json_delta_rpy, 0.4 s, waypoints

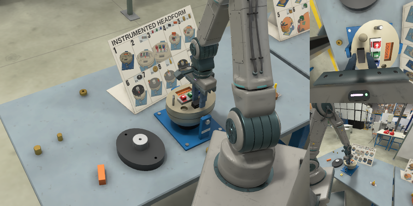R 250 -285 149, 0 0 -100, 75 -66 0, 31. Base. Camera 82 771 1079, 22 -71 -66, -95 -30 1

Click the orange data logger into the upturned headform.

{"arm": {"position": {"x": -0.1, "y": 0.1, "z": 1.5}, "grip": 0.33}, "base": {"forward": 0.1, "left": 0.0, "turn_left": 0.0}}
